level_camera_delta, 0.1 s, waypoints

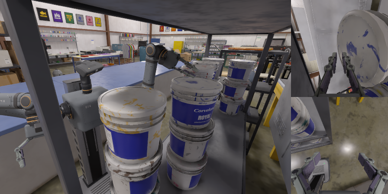R -383 424 376, 20 89 -41, -77 -12 -63, 106. L 216 127 595, 76 38 -52, -31 92 22, 16. Camera 1557, 0 39 92, 100 -1 0

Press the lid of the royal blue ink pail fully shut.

R500499500500500500500 L508496521496500494502
